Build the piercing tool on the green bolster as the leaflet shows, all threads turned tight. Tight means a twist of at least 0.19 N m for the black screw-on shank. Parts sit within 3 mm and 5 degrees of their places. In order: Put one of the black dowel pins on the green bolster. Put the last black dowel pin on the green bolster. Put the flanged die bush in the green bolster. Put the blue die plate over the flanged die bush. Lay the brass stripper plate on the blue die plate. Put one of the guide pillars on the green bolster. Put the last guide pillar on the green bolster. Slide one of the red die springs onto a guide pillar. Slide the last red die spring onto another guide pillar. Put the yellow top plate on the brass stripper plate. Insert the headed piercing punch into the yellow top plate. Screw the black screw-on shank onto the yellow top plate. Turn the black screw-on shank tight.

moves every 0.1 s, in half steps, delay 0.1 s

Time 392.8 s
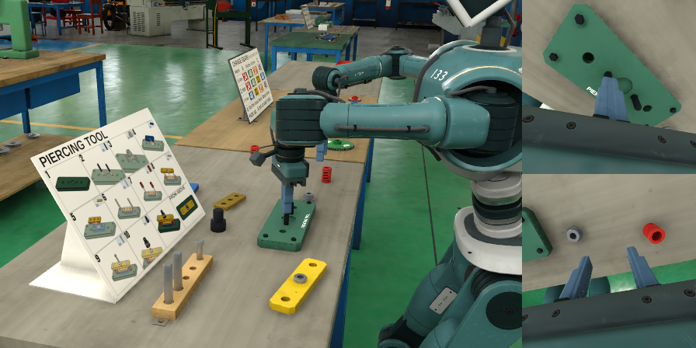C520 R547619611499600500523500597050e604560659 L520631544499600501470498595000e520558471

hold
R494508495501502498500 L498518499
R487516485501506498500 L498502499
R478530470501514498500 L500492496
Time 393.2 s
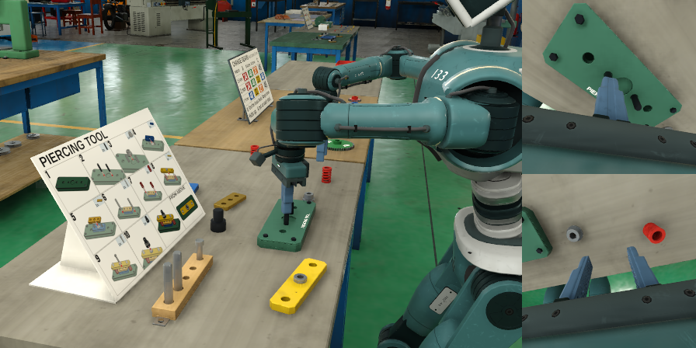C520 R546620610500600500524500597050e602561659 L520631544500600501470499595000e520558471

R474542455500522500500 L503480488
R471548447500526500500 L509472469
R471550447500526500500 L515470447
R477540459500520500500 L520474426e511474426
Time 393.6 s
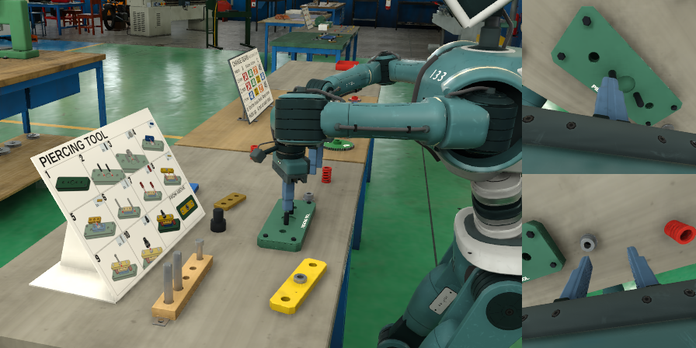C520 R539630600501600500541499591050e591566654 L522626538499600501470499595000e521556464

R486526472500514500500 L525480415
R493512486 L528484409498500499500
L528486408
L528486408
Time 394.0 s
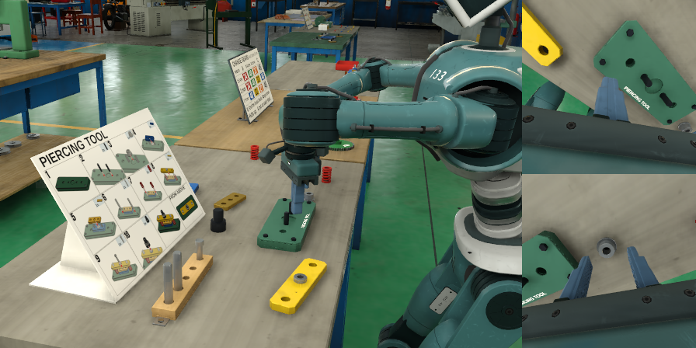C520 R538634596501600500546499589050e587568652 L527623522499600501470499595000e525552446

L528486409499500497500
L527486411
L523486418e553490421
L517490438498500499500
